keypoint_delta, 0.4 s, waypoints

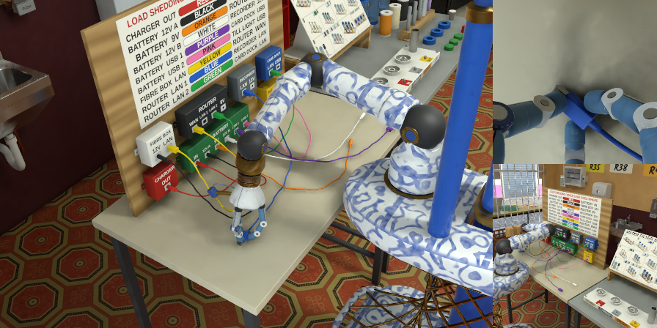R -80 957 972, -15 95 -26, 52 30 80, 18, tips 0 -16 146, 15 9 147, -15 9 146. Base. Camera 975, -5 60 80, 100 8 0

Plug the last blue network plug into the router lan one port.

R502504504502498502484490474t500504498i493496497m506496497 B500500500
